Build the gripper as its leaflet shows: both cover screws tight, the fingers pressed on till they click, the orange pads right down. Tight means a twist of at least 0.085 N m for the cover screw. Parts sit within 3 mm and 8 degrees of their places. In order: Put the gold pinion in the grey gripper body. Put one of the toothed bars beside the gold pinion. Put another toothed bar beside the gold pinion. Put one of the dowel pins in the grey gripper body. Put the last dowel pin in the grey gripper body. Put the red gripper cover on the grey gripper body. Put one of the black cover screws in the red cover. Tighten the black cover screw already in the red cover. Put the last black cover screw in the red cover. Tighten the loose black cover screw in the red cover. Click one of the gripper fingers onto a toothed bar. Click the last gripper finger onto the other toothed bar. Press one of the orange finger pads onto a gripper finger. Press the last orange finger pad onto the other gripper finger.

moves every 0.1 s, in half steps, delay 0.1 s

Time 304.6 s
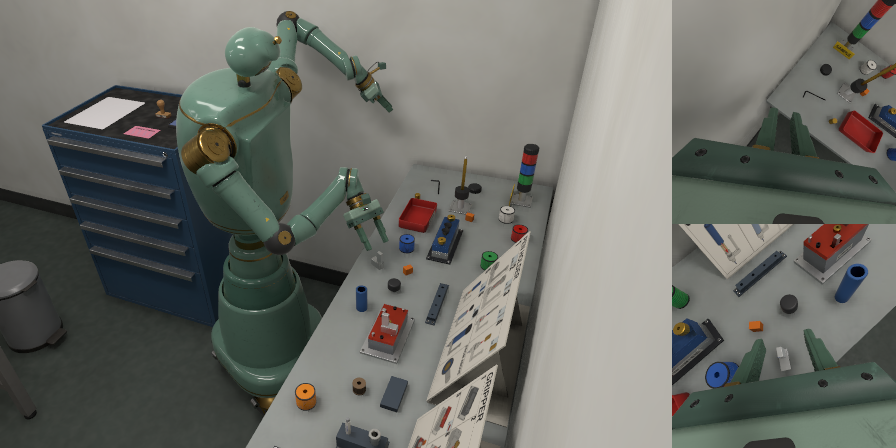C536 R523763587538574445418500443054e452739568 L543722739564577504506500400019e452648770

R497516520
R499508506
hold
R498502499
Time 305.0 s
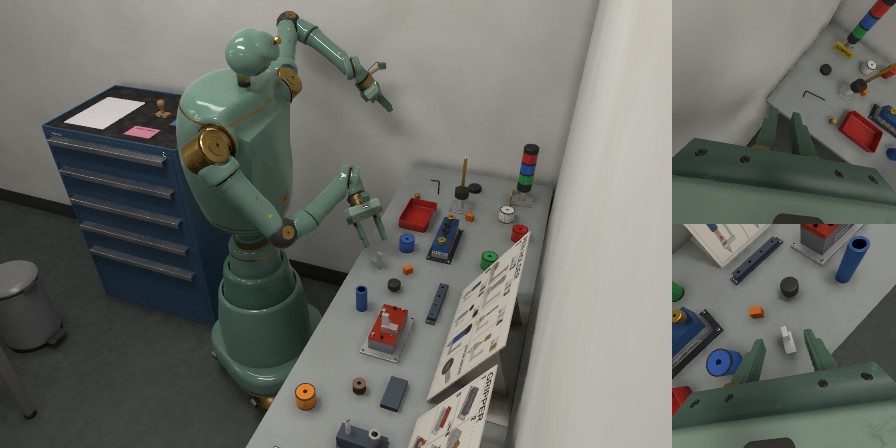C536 R522767593535574443415500447054e452740574 L543722739564577503506500400019e452648770

hold
hold
R502508497500494500484
R501520494500490500500
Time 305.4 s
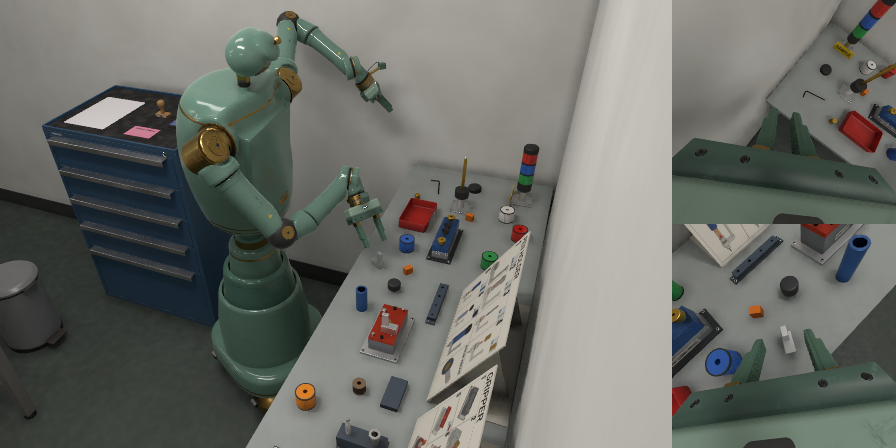C536 R522767593536574444416500447054e452740573 L543722739564577503506500400019e452648770

R500528493500490500500
R500532496500492500500
R499532497
R500530500
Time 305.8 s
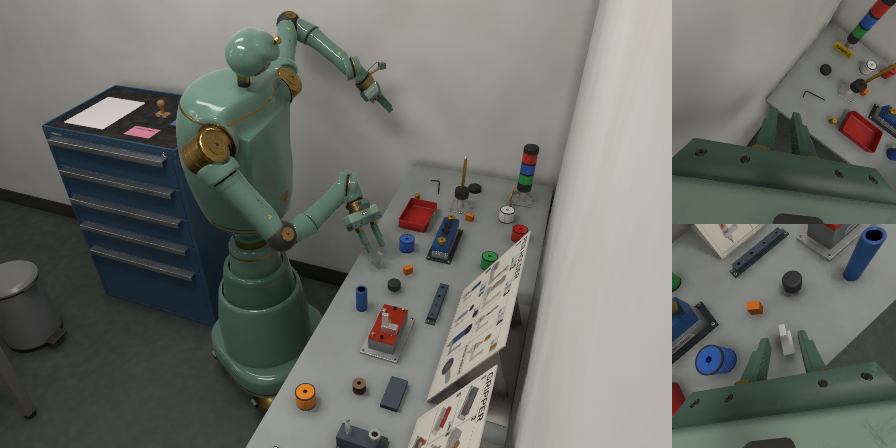C536 R522773592539574446419500441038e452739568 L543722739564577503506500400019e452648770

R500530500
R499530497
R498530499
R500528500
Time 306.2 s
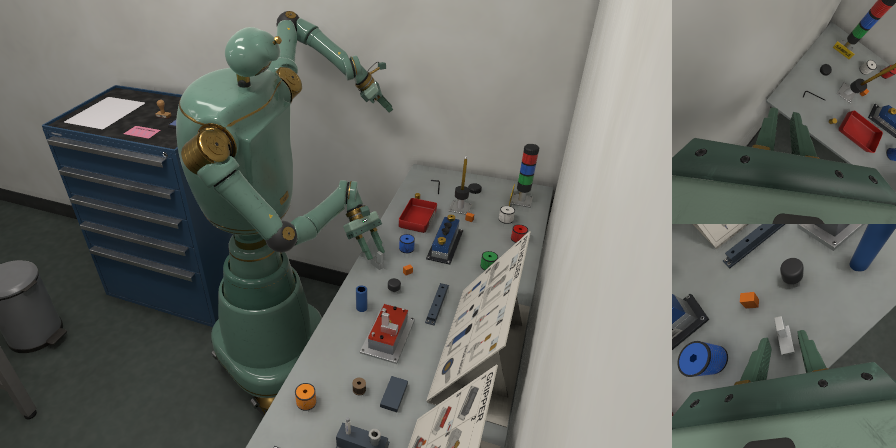C536 R522780592539574446419500441038e452738568 L543722739564577503506500400019e452648770

R500522500
R500516500
hold
R497502501
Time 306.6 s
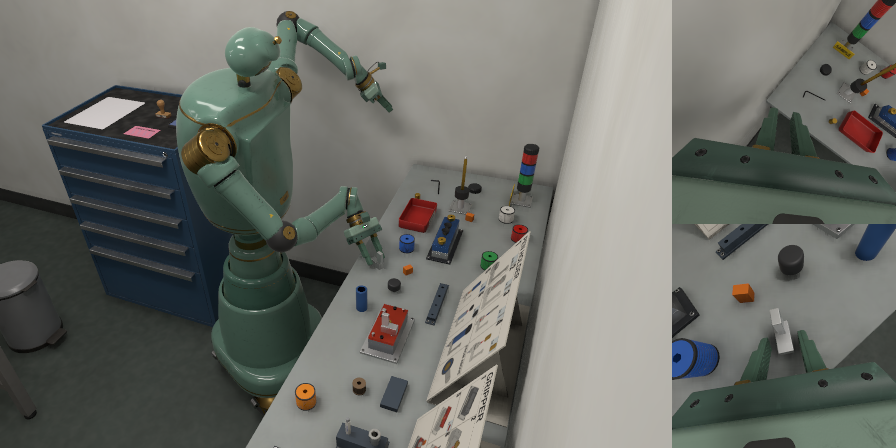C536 R523784592539574446419500441038e452738568 L543722739564577503506500400019e452648770

hold
hold
R500500500500500500462
hold
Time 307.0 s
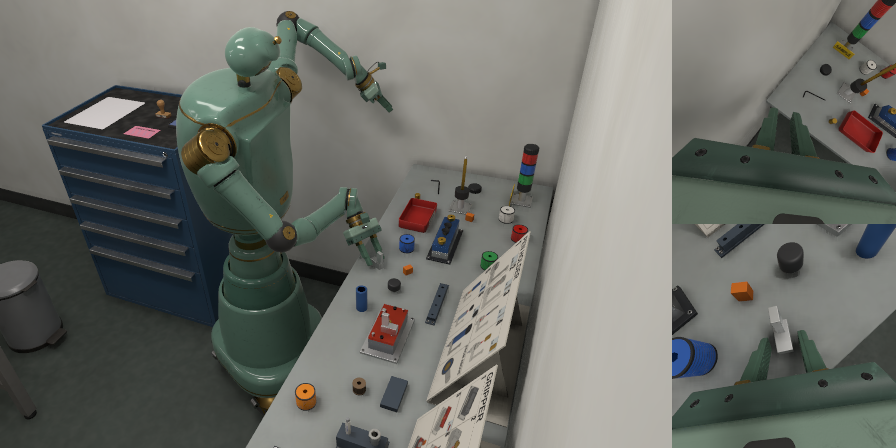C536 R522785592539574446419500441038e452738568 L543722739564577503506500400019e452648770

R500498500
hold
hold
R500494500
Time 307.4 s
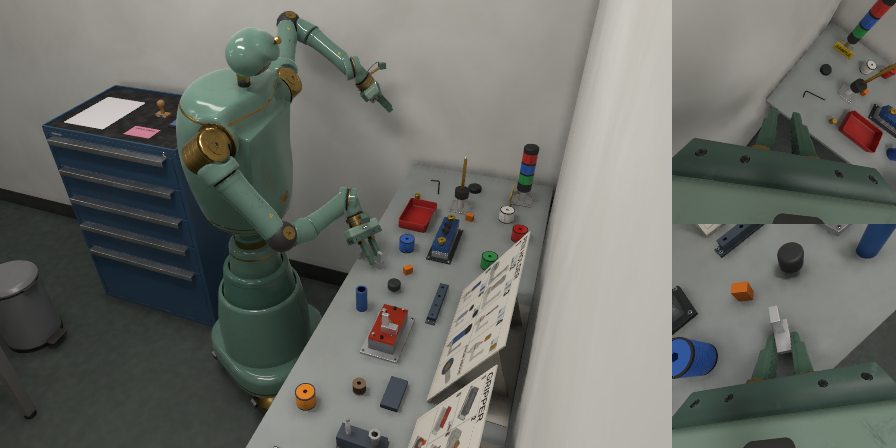C536 R522785592539574446419500441019e452738568 L543722739564577503506500400019e452648770

R500488500
R498478499
R498470499
R500470500e502496497
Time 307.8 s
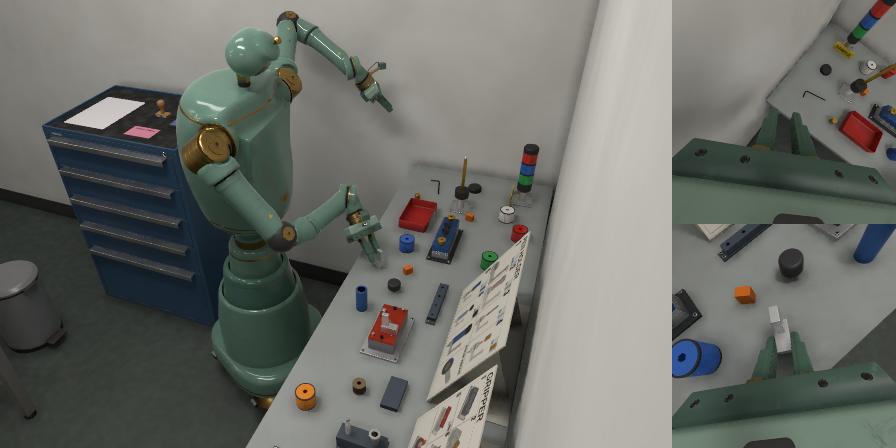C536 R522780592539574446419500441019e452739568 L543722739564577503505500400019e452648770

R500474500
R500484500
hold
hold
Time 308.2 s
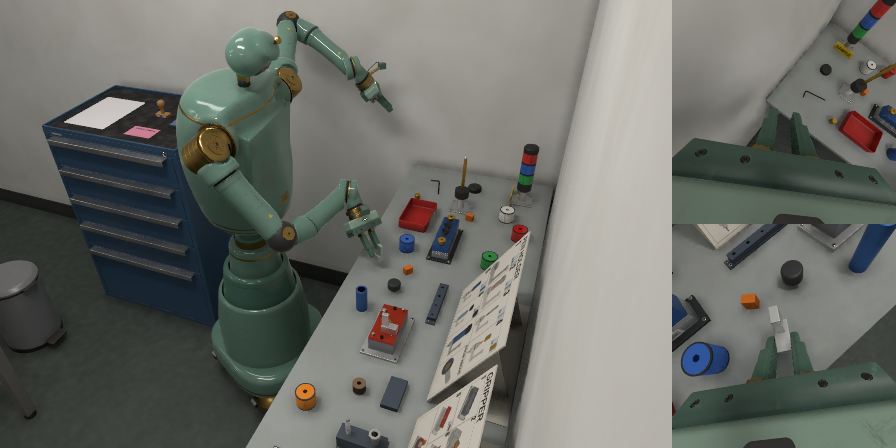C536 R522777592539574446419500441019e452738568 L543722739564577503506500400019e452648770

hold
R500476500500498500500
R499452497500494500500
R497428489500490500500
R493412477498486499500
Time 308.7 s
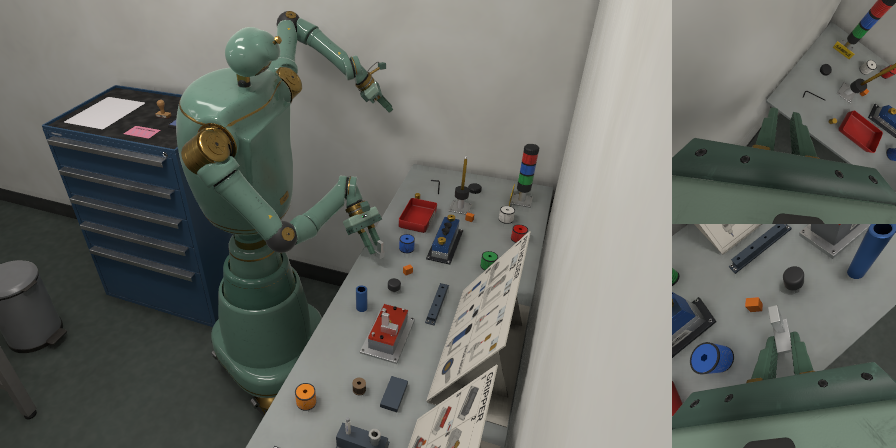C536 R522771591541575447421500438019e452738566 L543722739564577503505500400019e452648770

R489414456500482500500
R481430435500480500500
R477454415498480499500e468472398
R474472404498480499500
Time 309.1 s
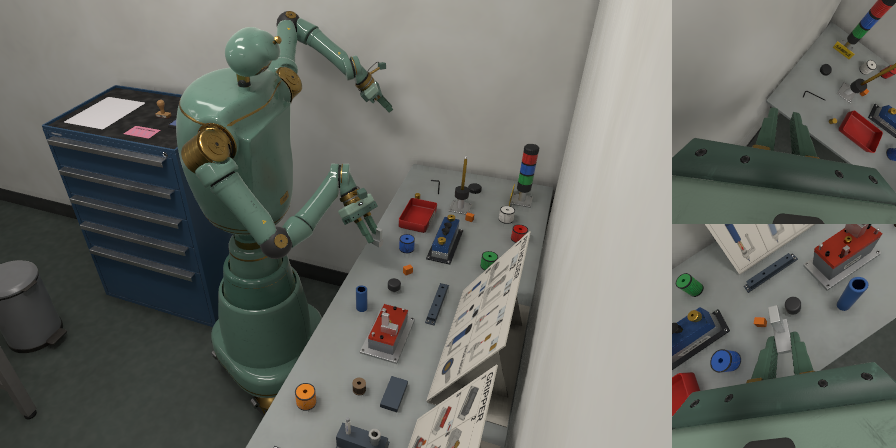C536 R519754581548574454430501428019e447735552 L543722739564577503505500400019e452648770

R473486399500480500500
R470494400502480501500
R470498400500480500500
R470498400500482500500
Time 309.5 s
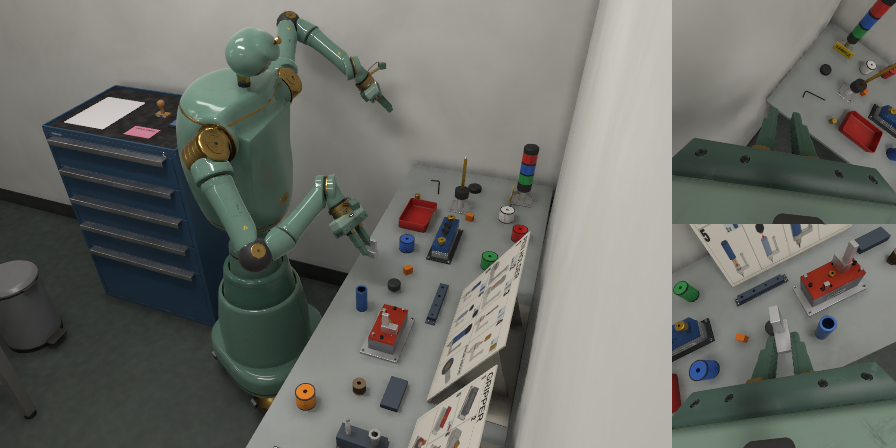C536 R513752560555574461442500419019e432724528 L543722739564577503505500400019e452648770

R470500400500480500500
R469508401500480500500
R474528416500480500500
R479546435501482498500
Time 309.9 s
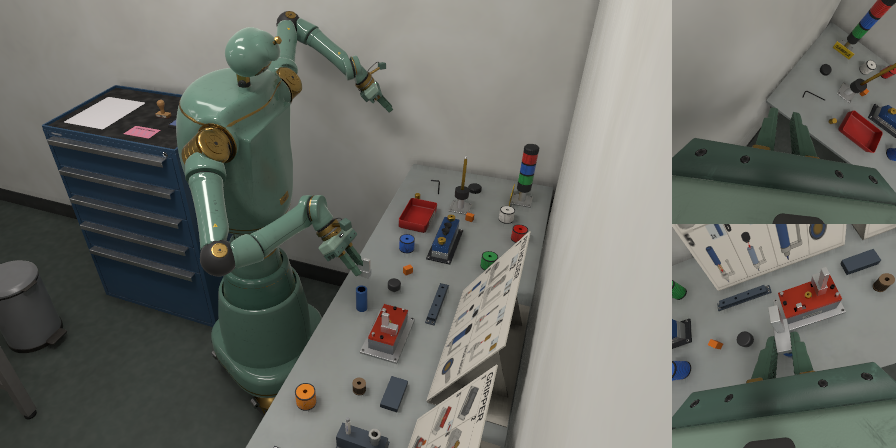C536 R507753539559574469454500411019e413712515 L543722738564577503505500400019e452648770

R488554462501488498500
R493548484500494500500
R498530499
R499514502500498500500
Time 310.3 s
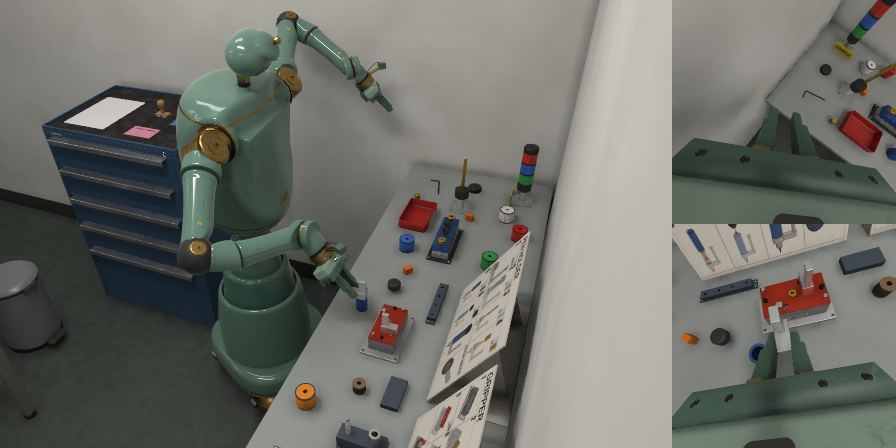C536 R505763532562574474461500408019e408711514 L543722738564577503505500400019e452648770

hold
hold
hold
R508498498
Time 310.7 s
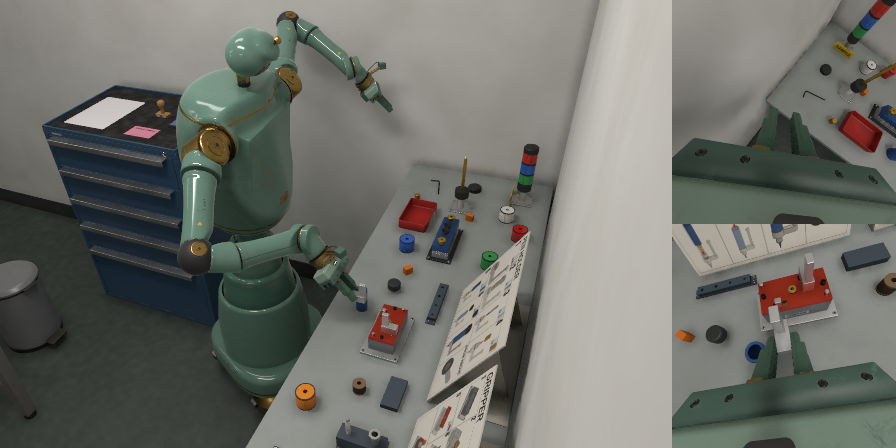C536 R505765533562574474462500408019e408711514 L543722738564577503506500400019e452648770

R518498494
R528500489
R534502486
R539500486
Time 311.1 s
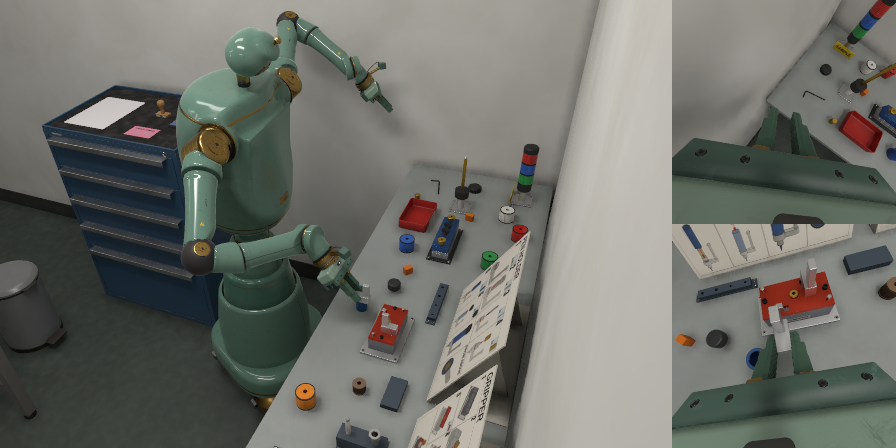C536 R510765531562574475462500408019e412712515 L543722739564577503506500400019e452648770

R539500486
R539500486
R538500484499502497500
R537500485
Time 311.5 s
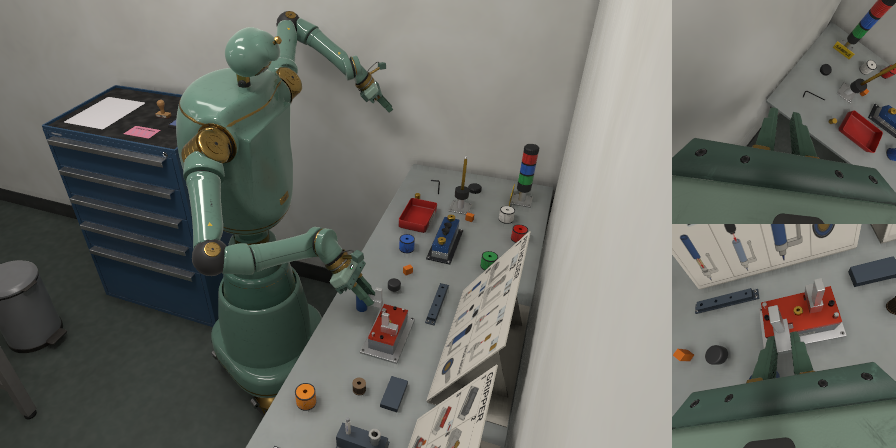C536 R517765528562574475462500408019e416714517 L543722739564577503506500400019e452648770

R534502486
R523506489
R513510494500500500500
R504510498
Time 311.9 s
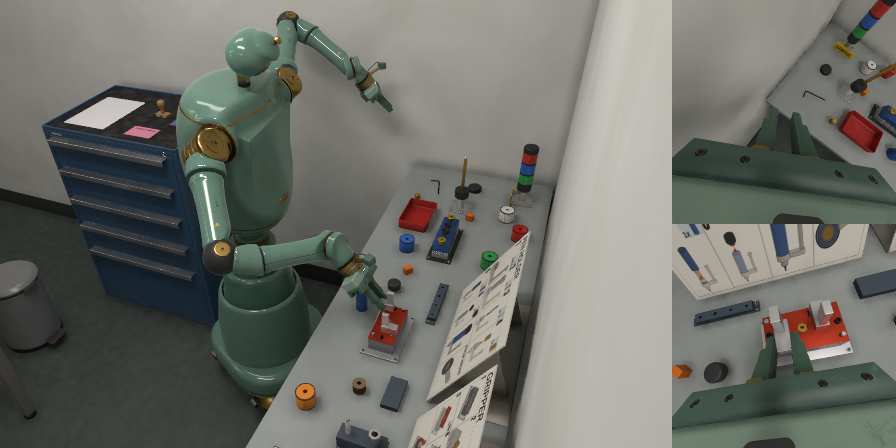C536 R525767525562574474461500408019e422715519 L543722739564577503506500400019e452648770

R500510500
R499508502
R500506500
hold
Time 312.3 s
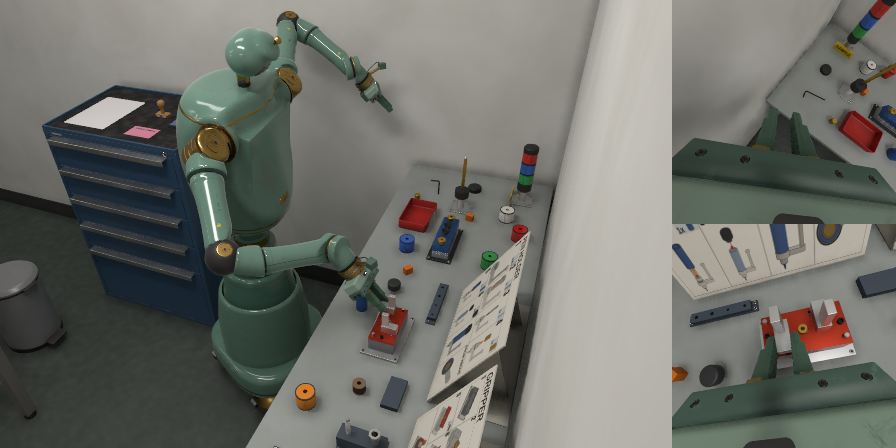C536 R525769525562574474461500408019e422716519 L543722739564577503506500400019e452648770

hold
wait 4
R500496500
hold
hold
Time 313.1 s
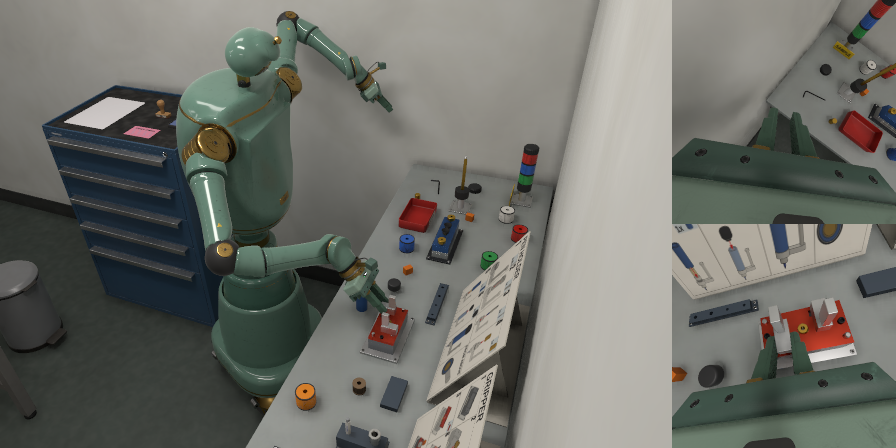C536 R525769525562574474461500408019e423716519 L543722739564577503506500400019e452648770

hold
R498502499
R498506499
R498508499
R498510499
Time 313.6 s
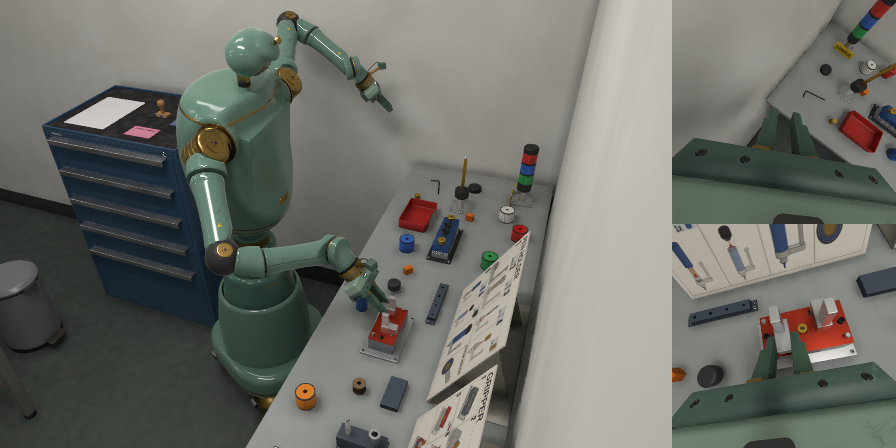C536 R525770525562574474461500408019e422716519 L543722739564577503506500400019e452648770

R498510499
R500510500
R500508500
R500506500
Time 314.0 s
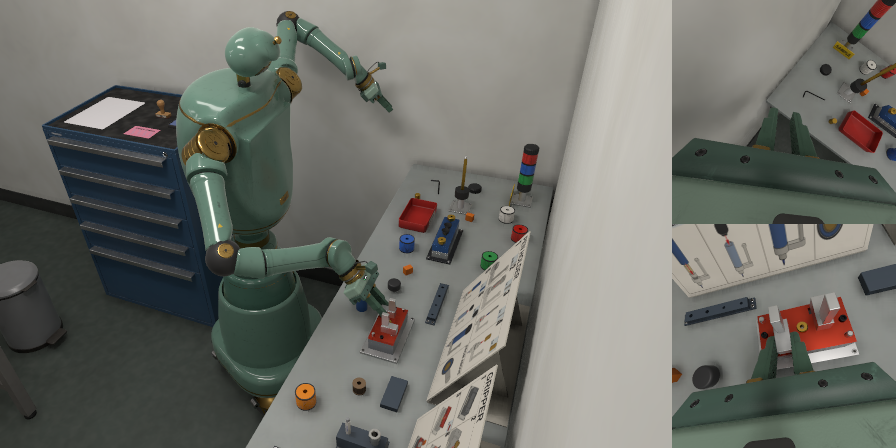C536 R525772524562574474461500408019e423717520 L543722739564577503506500400019e452648770

hold
hold
hold
R500506500
R500508500
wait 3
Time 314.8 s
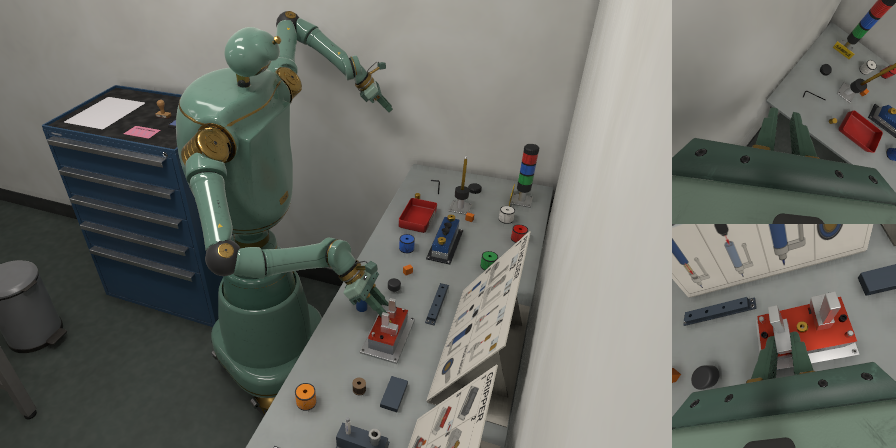C536 R525772525562574473461500408019e423717520 L543722739564577503505500400019e452648770

R500504500
R498500499
R498496499
R498494499
R500492500
hold
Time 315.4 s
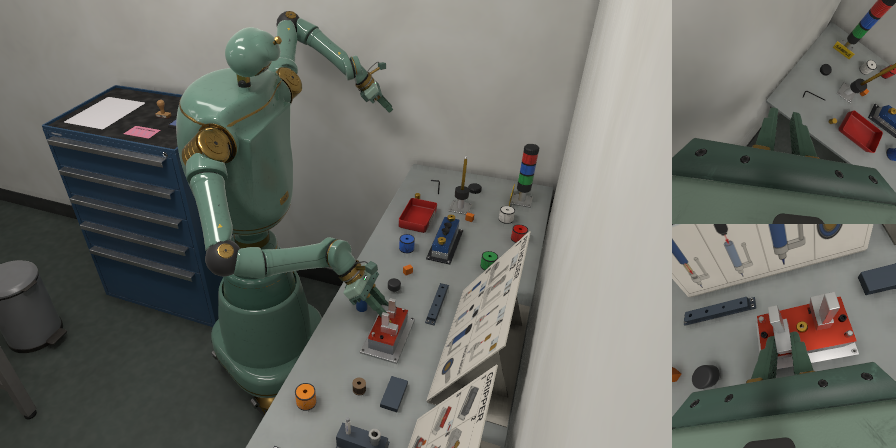C536 R525772524562574474461500408019e422717520 L543722738564577503506500400019e452648770

hold
R500492500500500500514
R500492500500500500512
hold
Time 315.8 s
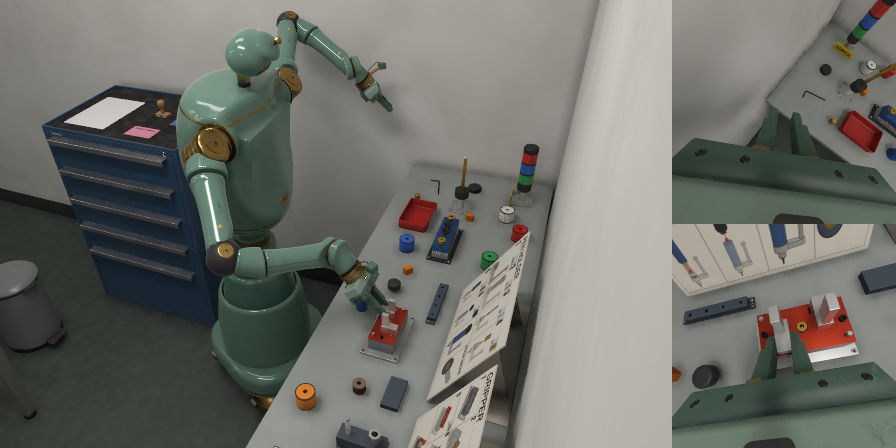C536 R525771524561575474461500408031e423717520 L543722738564577503506500400019e452648770

R496502502
R497494501
R498478499
R500458500
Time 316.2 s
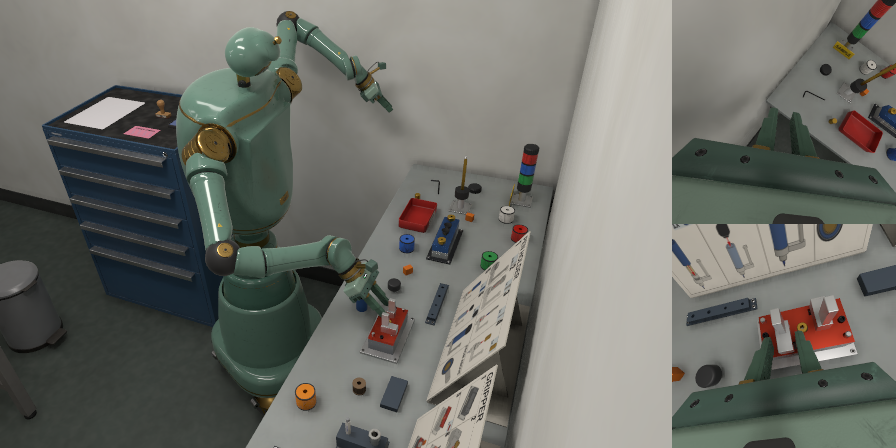C536 R525770524562574474461500408031e423716519 L543722738564577503506500400019e452648770

R501440503
R500432507500498500500
R502430520500494500500
R506450548500488500500
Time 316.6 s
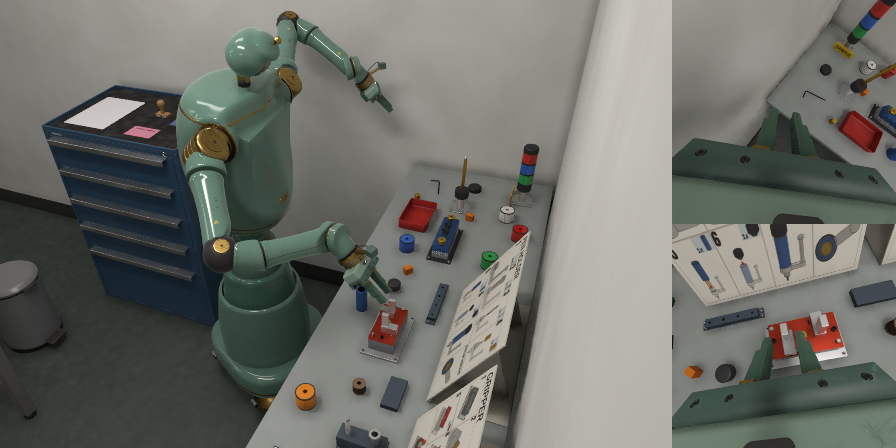C536 R525755526562574475463500407031e423711516 L543722738564577503506500400019e452648770

R510480583500478500500
R511502608500472500521
R511512615500468500500
R509516618501468498500
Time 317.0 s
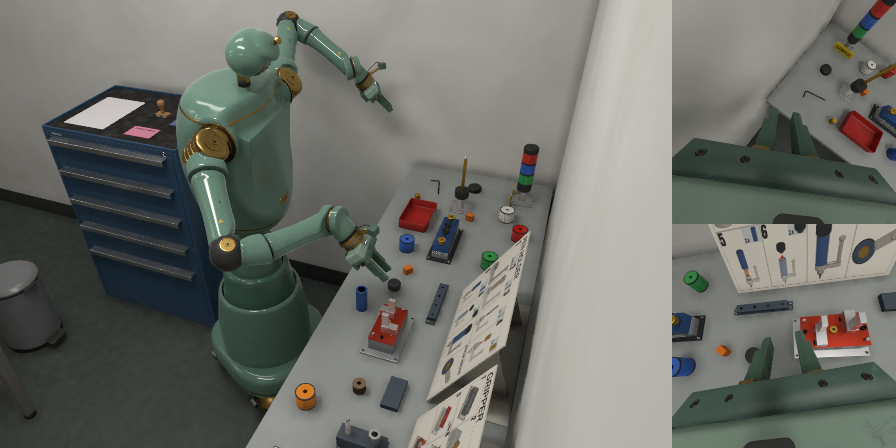C536 R527753544565574485478500402046e426712518 L543722739564577503506500400019e452648770

R509514618501468498500
R508512606500472500500
R509508581500478500500
R505506553501486498500
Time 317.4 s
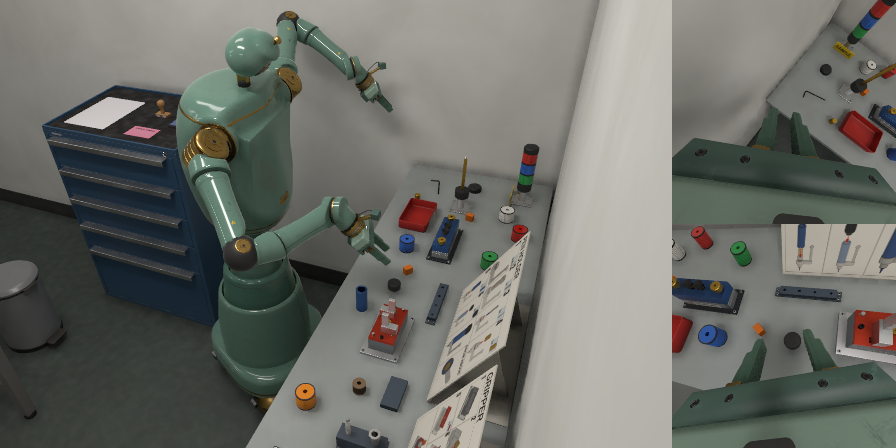C536 R529756567567574499499500400052e433717523 L543722739564577503506500400019e452648770

hold
R498500503500498500500
hold
R500500500
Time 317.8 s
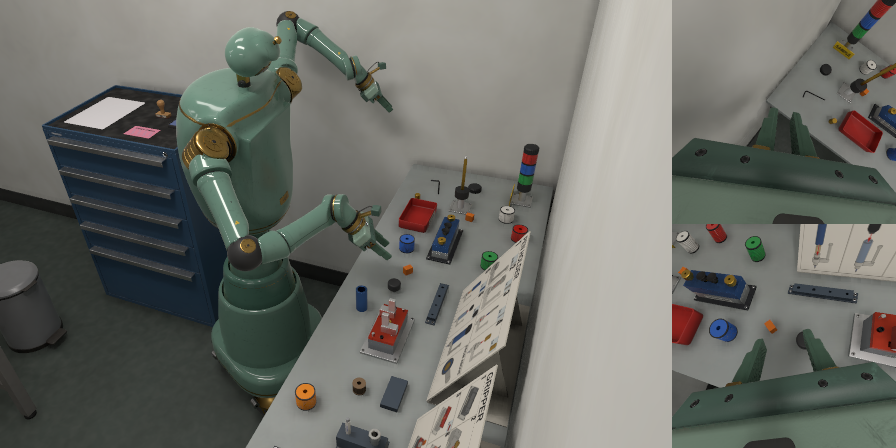C536 R529757571568573502504500400052e435718525 L543722738564577503505500400019e452648770

hold
hold
R500502500
hold
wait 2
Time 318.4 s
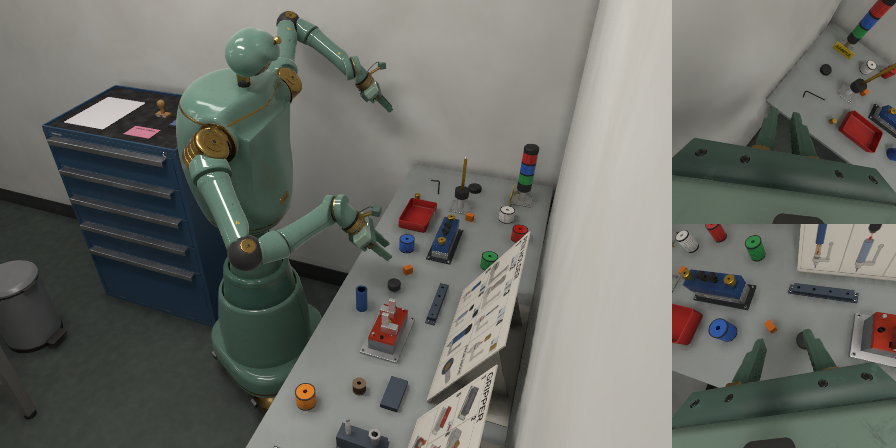C536 R530757571568574502504500400052e435718525 L543722739564577503506500400019e452648770

B501499500
B505495500
B511489500
B517484500
B522480500
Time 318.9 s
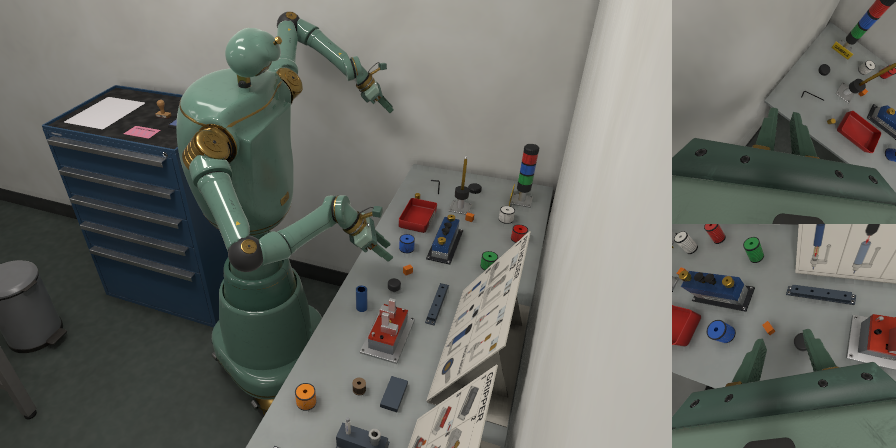C536 R531757569568573502504499400052e437718522 L544722736564576503505500400019e453648767

B525476500
B527473500
B529472500
B529472501
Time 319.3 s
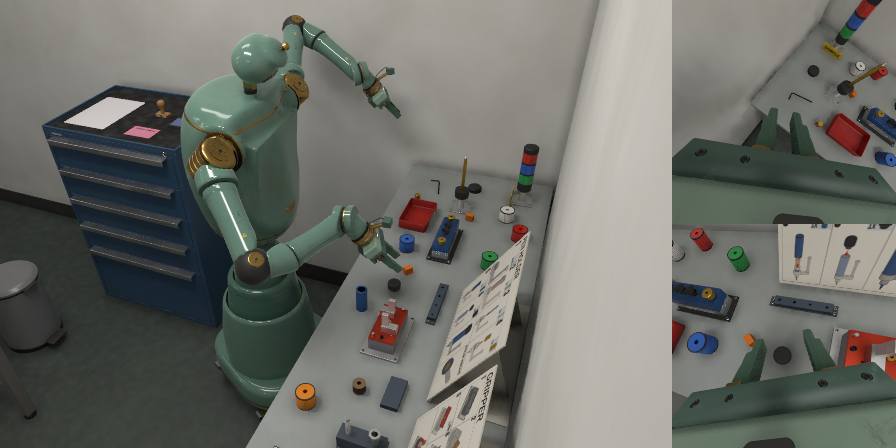C536 R537757556568574502504500400052e443718510 L550722723564577503505500400019e459648755

R500500500 B528474501
B526476500
B522480500
B516484500
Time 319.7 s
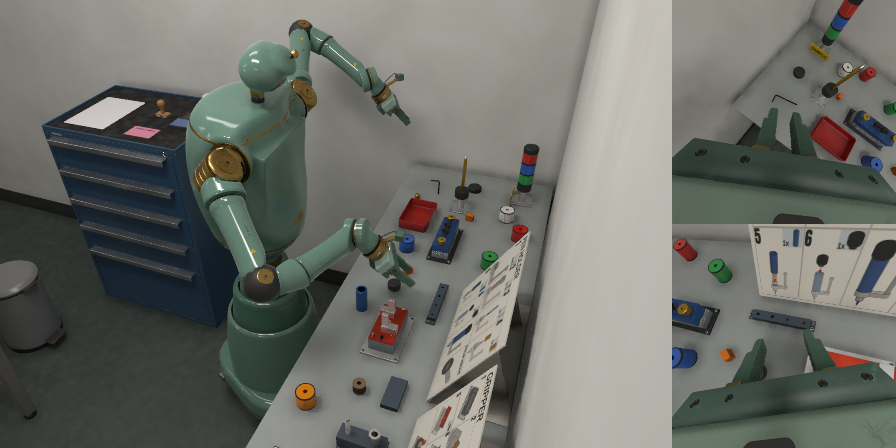C536 R544757539568574502504500400052e451718492 L558722707564577504506500400019e467648737

B510489500
B505495500
hold
hold
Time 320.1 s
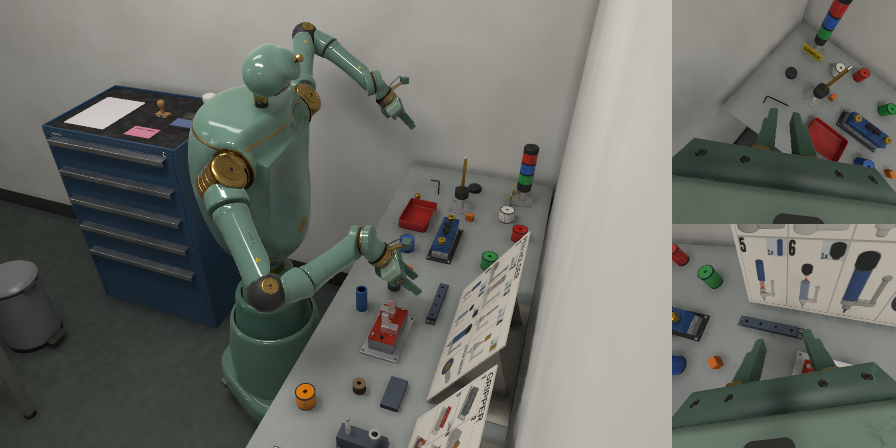C536 R546757534568574503504500400052e452718489 L560722702564577504506500400019e469648734

hold
hold
hold
hold
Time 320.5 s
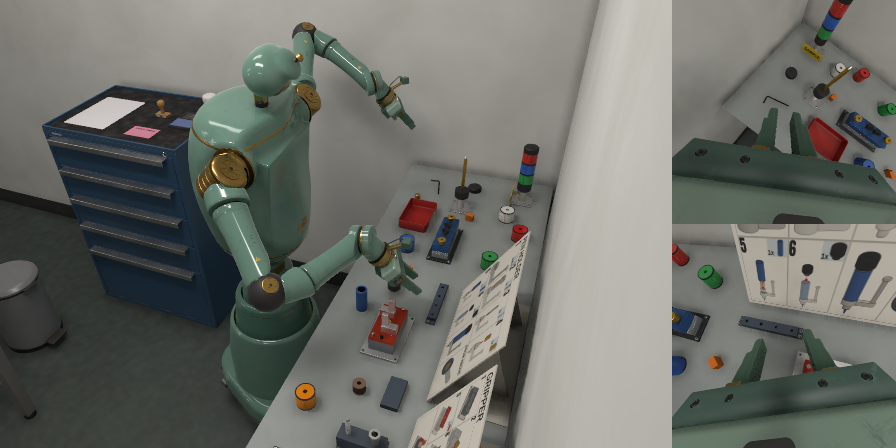C536 R546757535568574502504500400052e452718489 L560722702564577504506500400019e469648734

R500502523500494500500
R503506549500488500500
R506508579500482500500
R506510597500476500500
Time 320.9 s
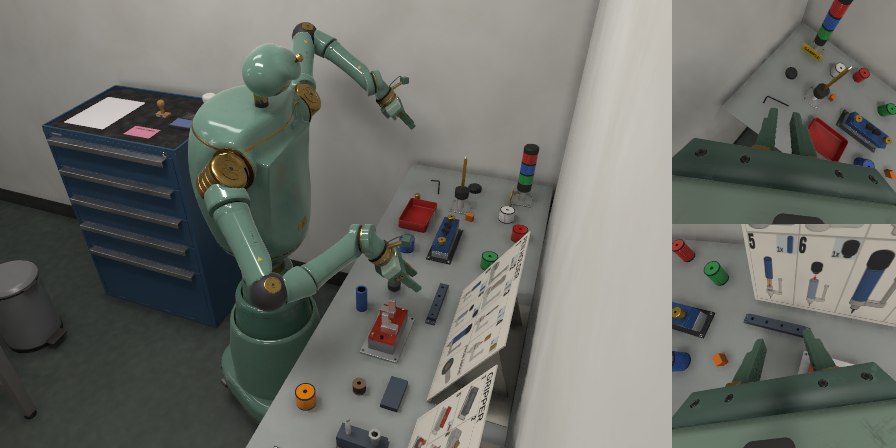C536 R547758540567574505508500400052e454719490 L560722702564577504506500400019e469648734

R504512608500474500500
R505512611501472498500
R505516611501472498500
R503520605500474500500
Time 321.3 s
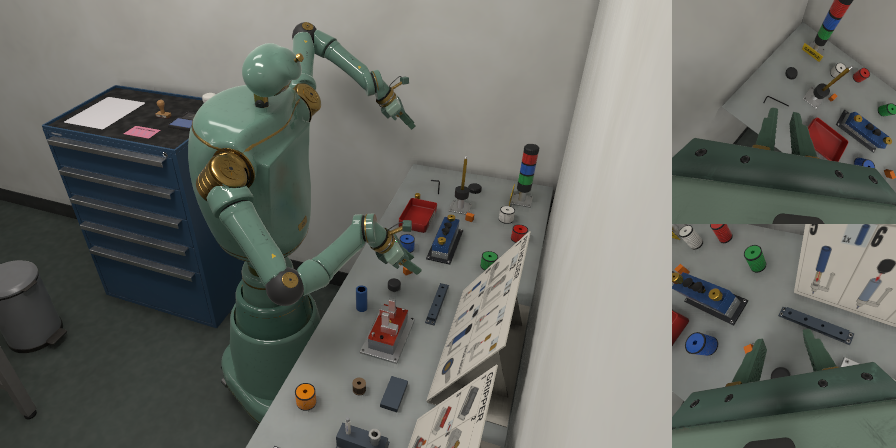C536 R548761562566573518526500404052e463723499 L560722702564577504506500400019e469648734

R502538588500476500500
R500556568500480500500
R499558539503486499500
R498548515503492499500
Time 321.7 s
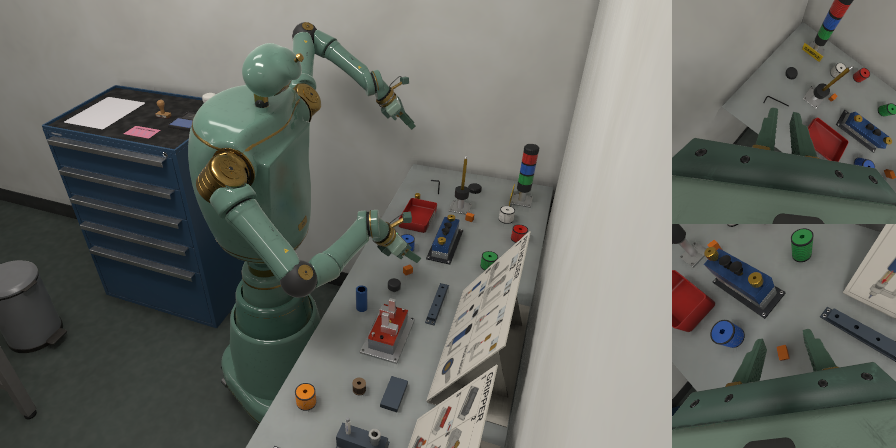C536 R549769581561574528543499410052e469727509 L560722702564577504506500400019e469648734

R497530501e490514508
R498514499e492510505
hold
hold
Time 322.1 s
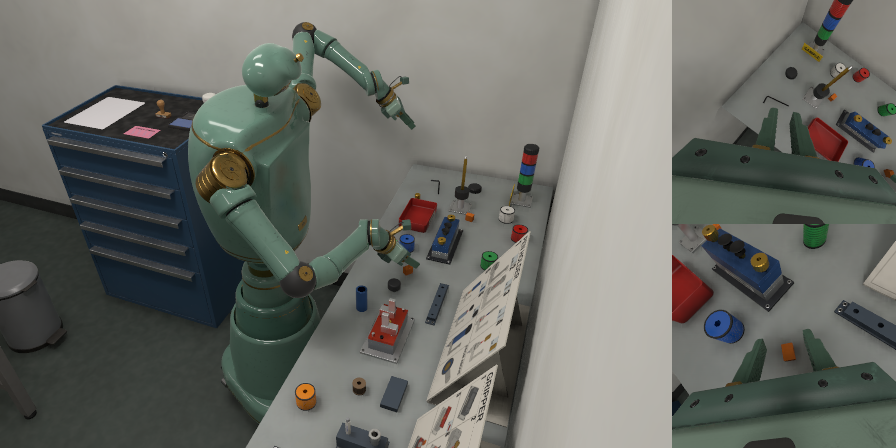C536 R549776583560573531546500411052e468729511 L560722702564577504506500400019e469648734

hold
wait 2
R499498497
hold
hold
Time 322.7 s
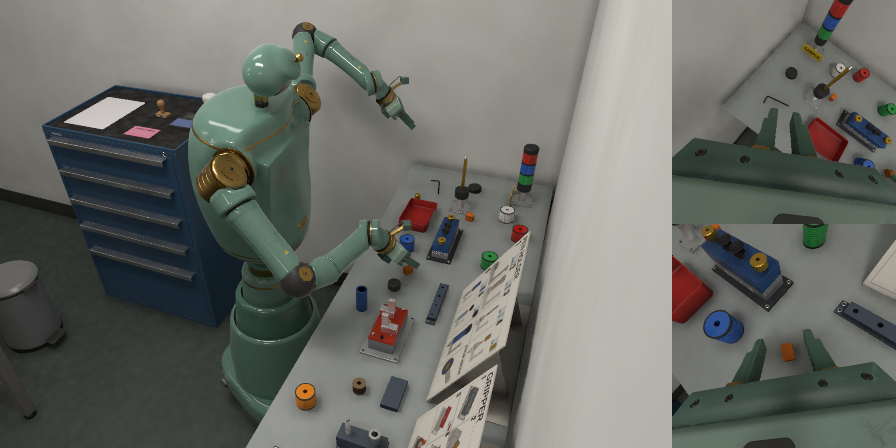C536 R549776583561573531546500411052e468729511 L560722702564577504506500400019e469648734

hold
R496508500
R492516498498500499484
R492524498
R494526499500502500500
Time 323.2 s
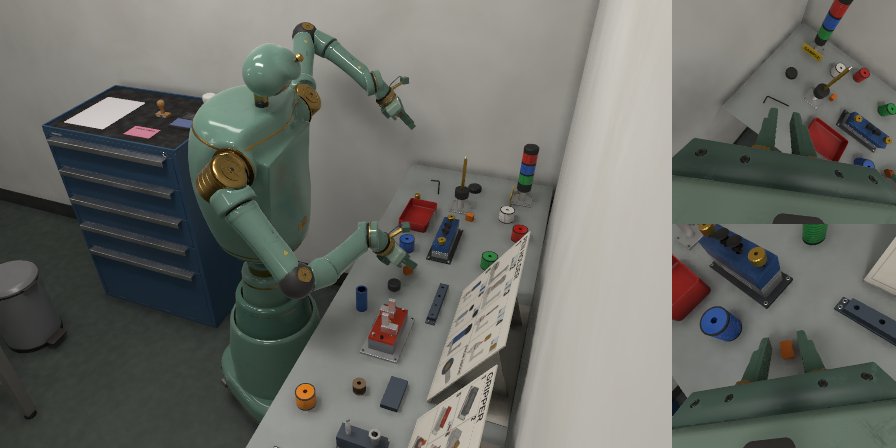C536 R548779582561573531546499411036e467731511 L560722702564577504506500400019e469648734

R496524500
R498522499
R498518499
R498514499
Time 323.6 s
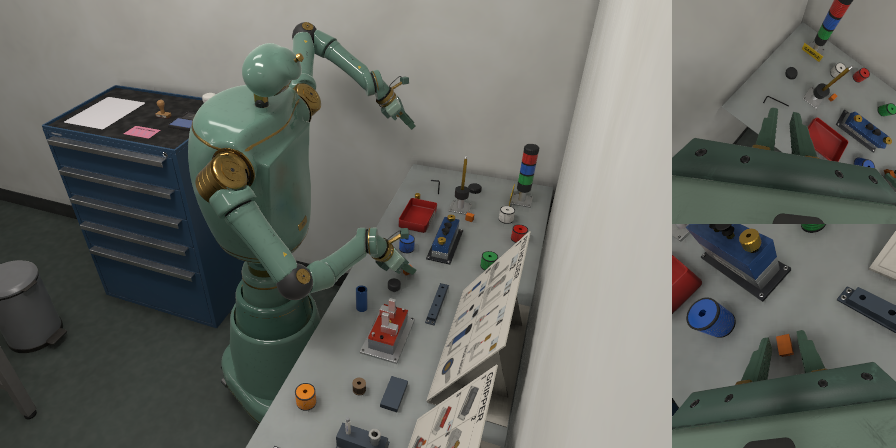C536 R547783582561573531545500411036e466732512 L560722702564577504506500400019e469648734

hold
hold
hold
R499498502500500500464
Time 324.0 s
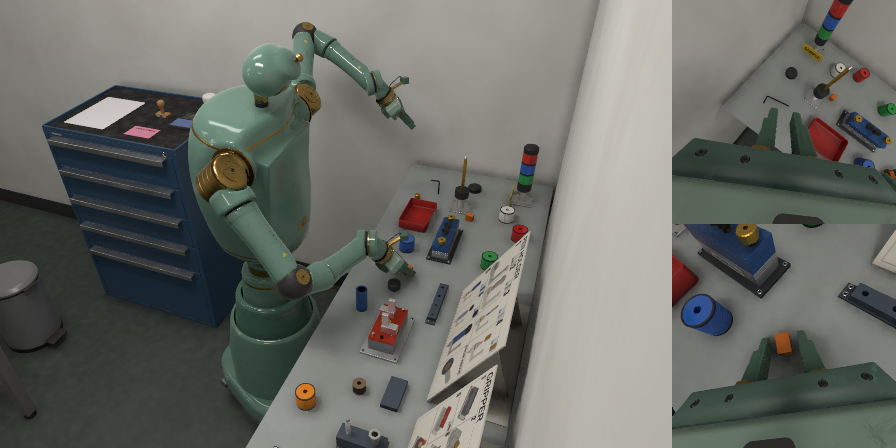C536 R547785582561573531545500411036e465733513 L560722702564577504506500400019e469648734

hold
hold
R500500500
R500496500
R500492500
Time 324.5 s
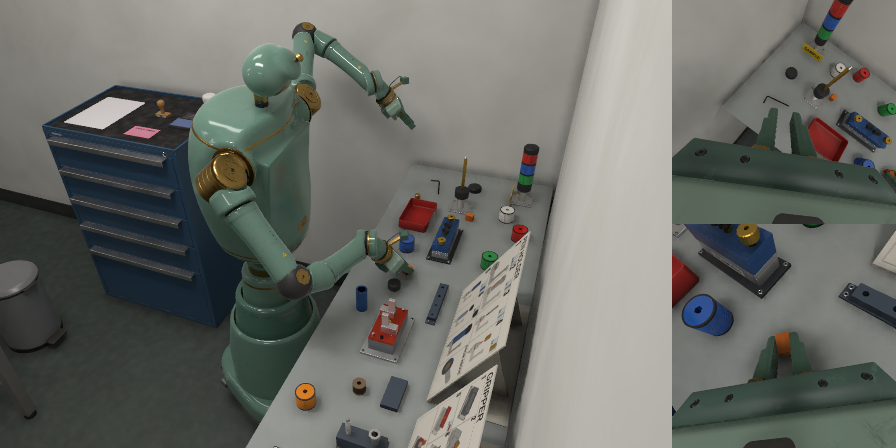C536 R547784582561573531545500411017e466733513 L560722702564577504506500400019e469648734

R500484500
R500474500
R500468500
R500472500
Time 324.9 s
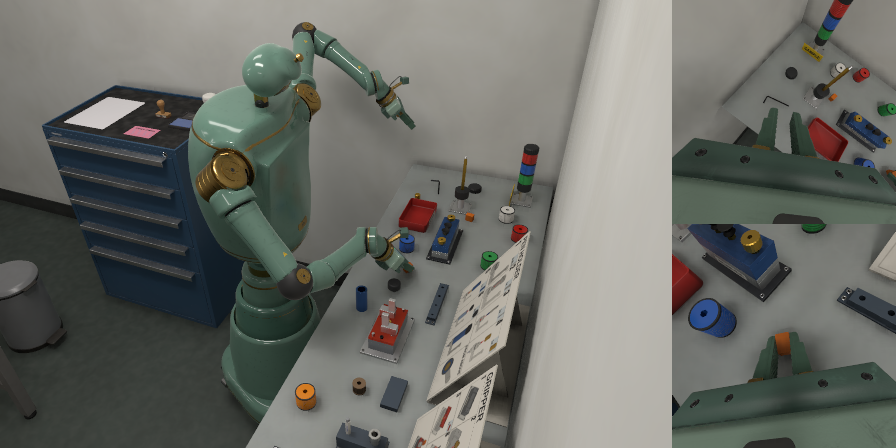C536 R547780582561573531545500411017e466731511 L560722702564577504506500400019e469648734

R500480500
hold
hold
hold
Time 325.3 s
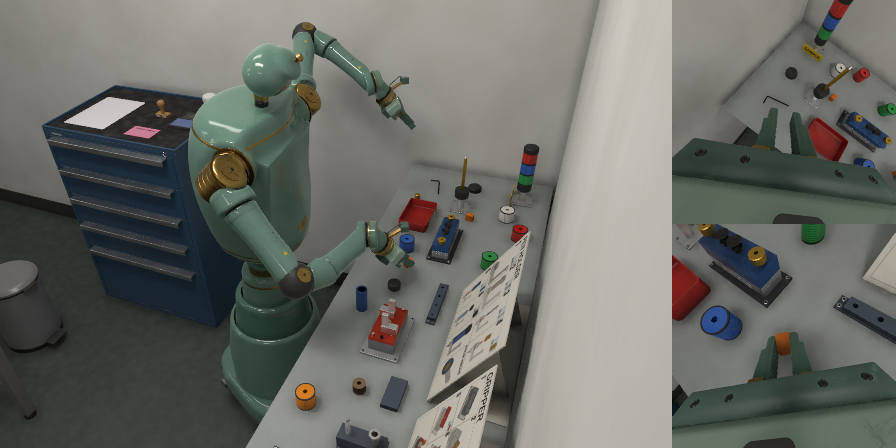C536 R547777582561573531545500411017e467730511 L560722702564577504506500400019e469648734

R498476499500504500500
R498452496500508500500
R497426486500516500500e504490493
R492412474500524500500e504490490
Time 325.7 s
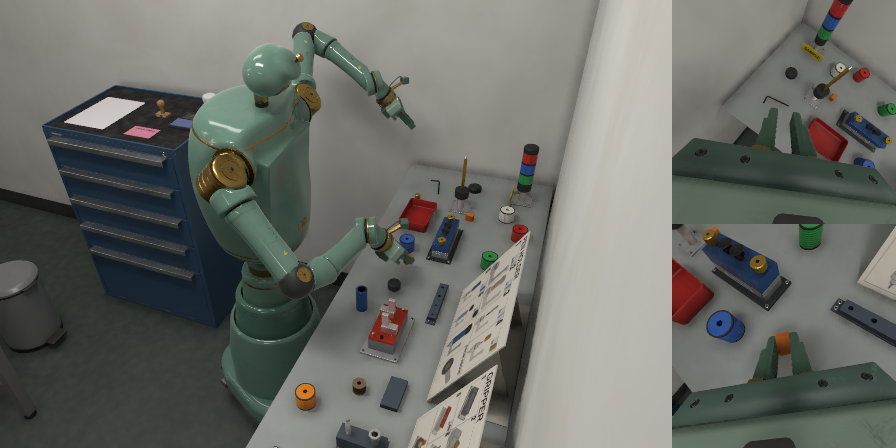C536 R547770581562573528541500409017e467729509 L560722702564577504506500400019e469648734

R482416456499530502500e495490481
R473432437499534502500
R465454422500538500500
R460474412498538499500
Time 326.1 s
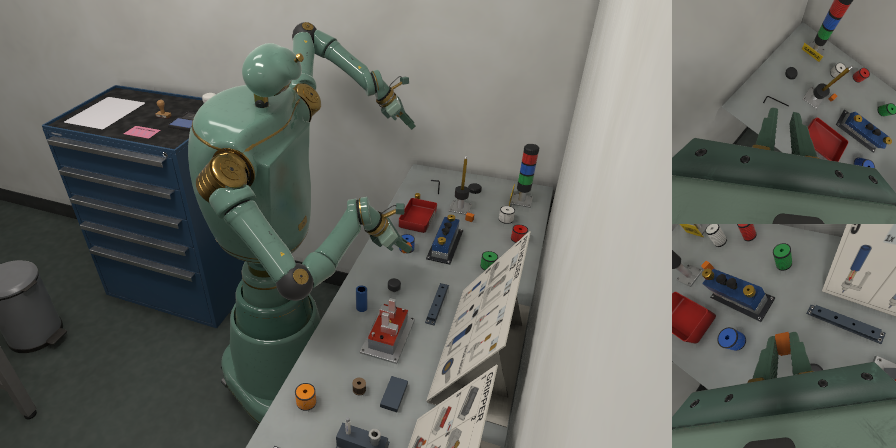C536 R544755573566573516523500403017e466727506 L560722702564577503506500400019e469648734

R457488406497538501500
R455496402499538502500
R454500399500538500500
R451502400500538500500
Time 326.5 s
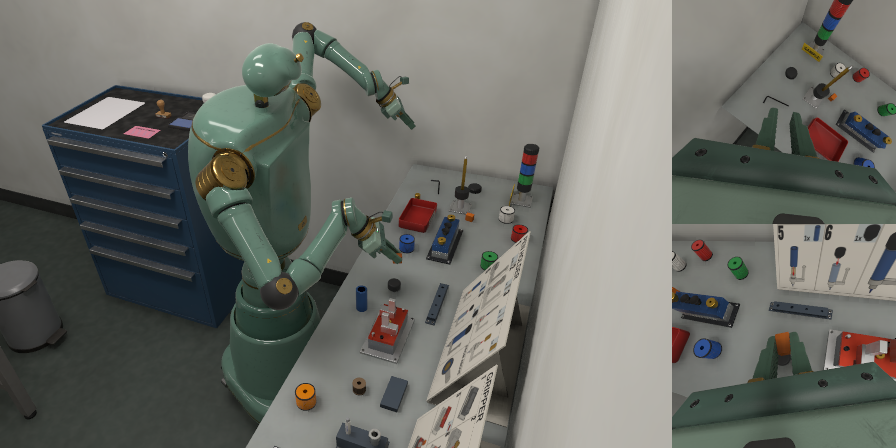C536 R535752554568573498496500400017e456727497 L560722702564577503506500400019e469648734

R451502400497538501500
R454502403497536501500
R463504423499528502500
R473506448499520502500
